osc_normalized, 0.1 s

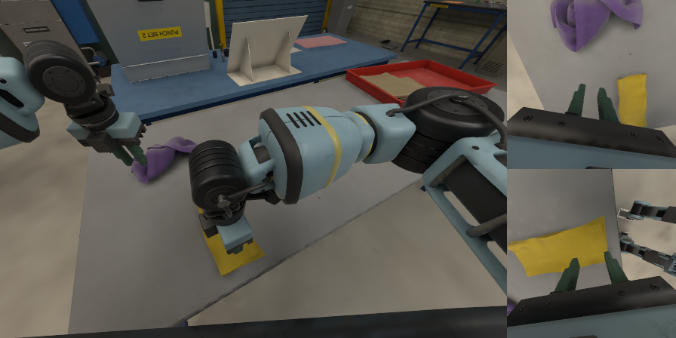R 357 34 92, 0 -1 -100, -91 -41 0, 46. L 526 266 171, 11 0 -99, -1 -100 0, 24. Base. Head -3 48. Camera 201 -4 484, 67 -3 -74, -5 -100 0

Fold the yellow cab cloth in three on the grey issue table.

[-0.008, 0.001, -0.033, 0.000, 0.000, 0.000, 0.16, 0.000, 0.000, 0.000, 0.000, 0.000, 0.000, 0.57, 0.000, 0.000, 0.000, 0.000, 0.000]
